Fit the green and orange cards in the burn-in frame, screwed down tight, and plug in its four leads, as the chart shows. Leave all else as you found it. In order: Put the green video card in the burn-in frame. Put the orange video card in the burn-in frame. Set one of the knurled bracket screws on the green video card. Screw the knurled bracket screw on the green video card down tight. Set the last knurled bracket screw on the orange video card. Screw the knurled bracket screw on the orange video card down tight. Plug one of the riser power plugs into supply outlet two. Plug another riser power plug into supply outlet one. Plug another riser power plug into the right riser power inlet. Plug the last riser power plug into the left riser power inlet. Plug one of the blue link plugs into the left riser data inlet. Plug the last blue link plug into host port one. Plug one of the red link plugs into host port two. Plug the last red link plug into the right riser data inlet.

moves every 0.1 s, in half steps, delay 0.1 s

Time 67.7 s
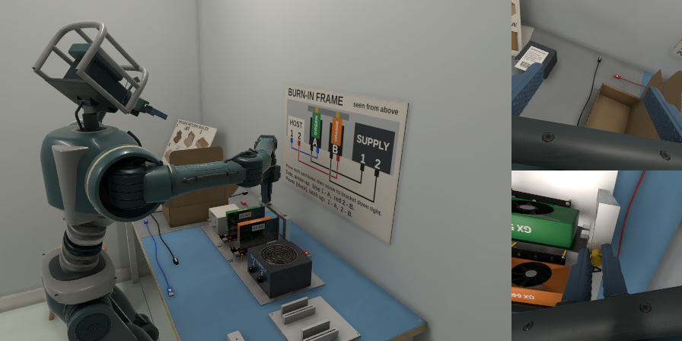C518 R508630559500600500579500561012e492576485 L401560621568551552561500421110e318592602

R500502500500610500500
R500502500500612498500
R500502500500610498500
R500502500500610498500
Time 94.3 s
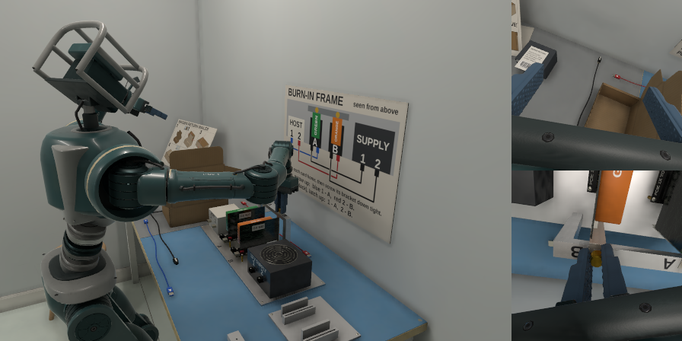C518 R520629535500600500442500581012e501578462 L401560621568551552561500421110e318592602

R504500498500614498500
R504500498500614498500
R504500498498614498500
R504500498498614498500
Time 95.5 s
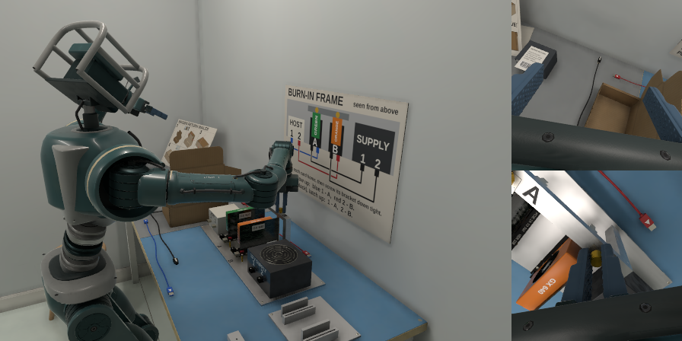C518 R520629535500600501595500469012e501581462 L401560621568551552561500421110e318592602

R502500496498612500500
R500500496498612498500
R500500496498614498500
R500500496498612498500
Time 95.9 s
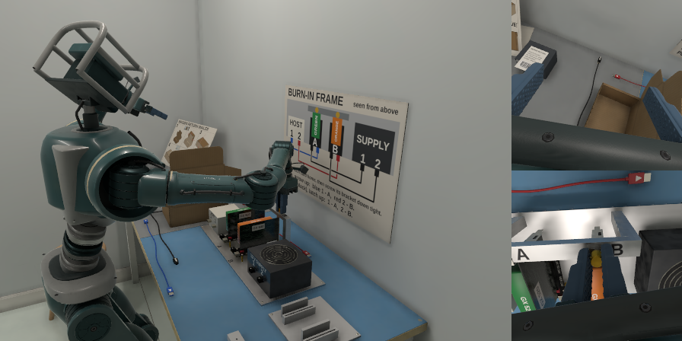C518 R520629535500600501531501405012e501582463 L401560621568551552561500421110e318592602

R500500496498612498500
R500500496498612498500
R500500498498612498500
R500498498498612498500
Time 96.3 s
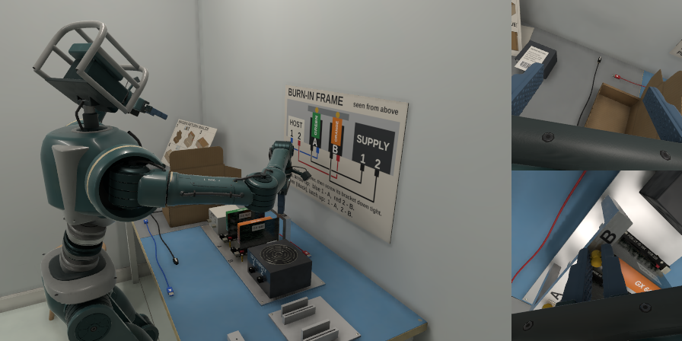C518 R520629535500600500459500409012e500584463 L401560621568551552561500421110e318592602

R500498498500610498500
R500498498500610498500
R500498498500612500500
R500498500500606500500
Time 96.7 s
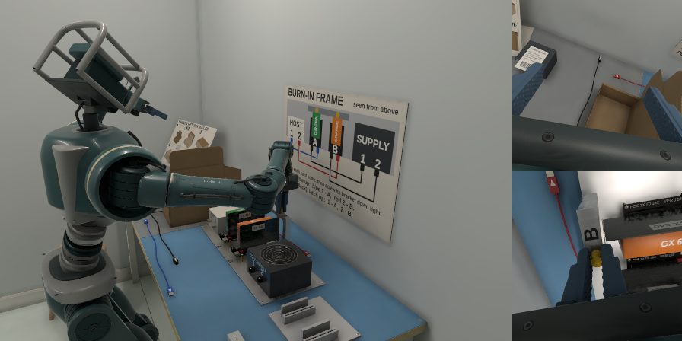C518 R520629535500600500405500469012e500585463 L401560621568551552561500421110e318592602

R500498500498566500500
R500498500500524500500
hold
hold
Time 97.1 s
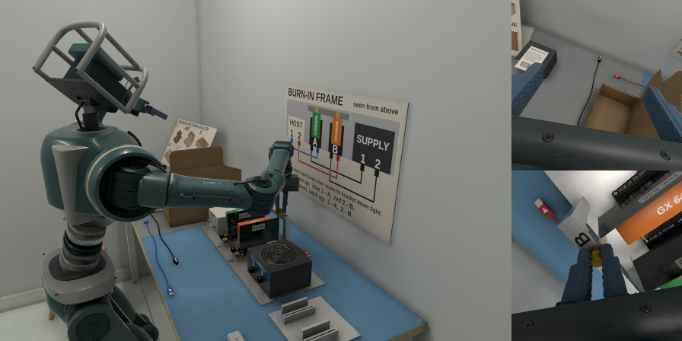C518 R520629535500600500400500498012e500586463 L401560621568551552561500421110e318592602

R502498500500500500510
R502498500500500500508
hold
R498502500
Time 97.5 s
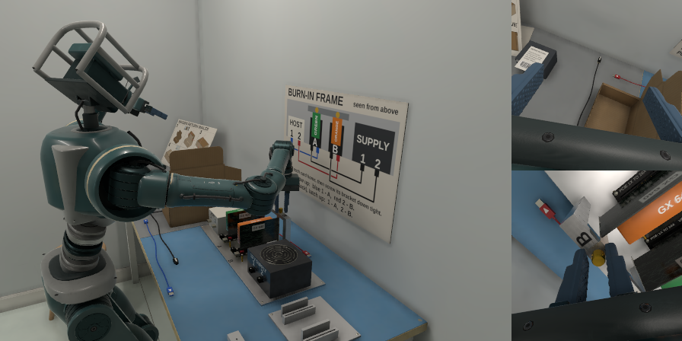C518 R521629535500600500400500498020e500586463 L401560621568551552561500421110e318592602

R498502500500492500500
R500500500500452500500
R500500500500412500500
R500500500500394500500
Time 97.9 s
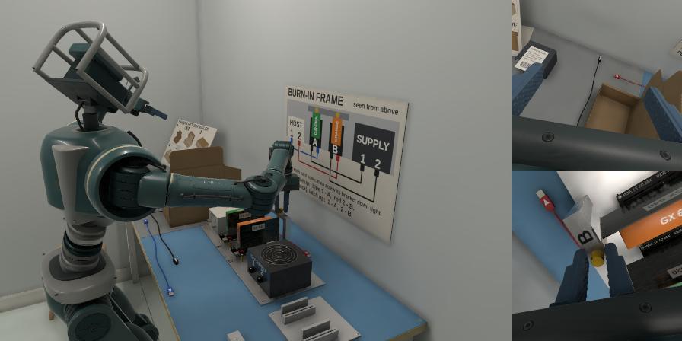C518 R520629535500600500406500465020e500585463 L401560621568551552561500421110e318592602

R500500500500388502500
R500500500500388502500
R500500500500390500500
R500500500500388500500
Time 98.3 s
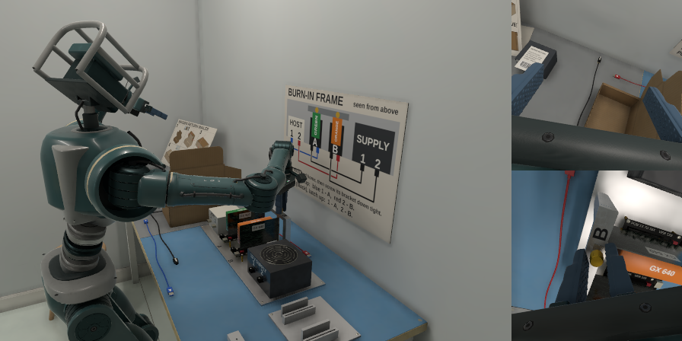C518 R520629535500600500463500407020e500584463 L401560621568551552561500421110e318592602

R500500500500388502500
R500500500500390502500
R500500500500390502500
R500500500500390502500
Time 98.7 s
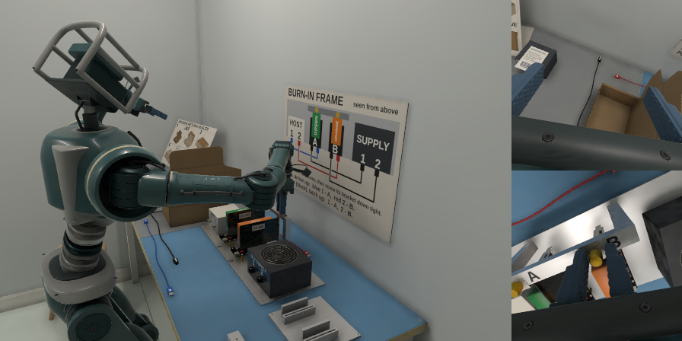C518 R520629535500600500545500411020e501582463 L401560621568551552561500421110e318592602

R500500500500390500500
R500500500502388500500
R500500500500388502500
R500500500500390502500
